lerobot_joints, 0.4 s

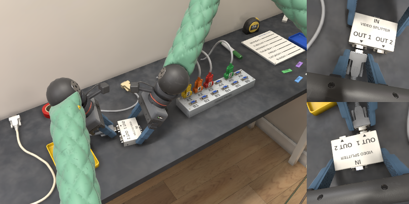R joints -55 141 47 128 -120 40 73, 698 -86 20, 50 30 -81, 51 -86 0, 89. L joints 78 20 -73 84 -73 99 -83, 775 -65 23, -43 -26 -86, -52 86 0, 33. Torso joints 467. Camera 495 502 734, 17 -70 -69, -97 -23 -1
{"right_j1.pos": -55.3, "right_j2.pos": 141.5, "right_j3.pos": 46.9, "right_j4.pos": 128.1, "right_j5.pos": -120.2, "right_j6.pos": 40.1, "right_j7.pos": 73.4, "right_grip.pos": 81, "left_j1.pos": 78.1, "left_j2.pos": 20.5, "left_j3.pos": -72.7, "left_j4.pos": 83.8, "left_j5.pos": -72.6, "left_j6.pos": 99.0, "left_j7.pos": -83.2, "left_grip.pos": 30, "t1.pos": 467.1}

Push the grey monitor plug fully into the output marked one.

{"right_j1.pos": -55.2, "right_j2.pos": 141.4, "right_j3.pos": 46.9, "right_j4.pos": 128.1, "right_j5.pos": -120.0, "right_j6.pos": 39.9, "right_j7.pos": 73.2, "right_grip.pos": 72, "left_j1.pos": 78.6, "left_j2.pos": 20.6, "left_j3.pos": -73.5, "left_j4.pos": 84.5, "left_j5.pos": -72.0, "left_j6.pos": 98.2, "left_j7.pos": -82.7, "left_grip.pos": 21, "t1.pos": 466.2}
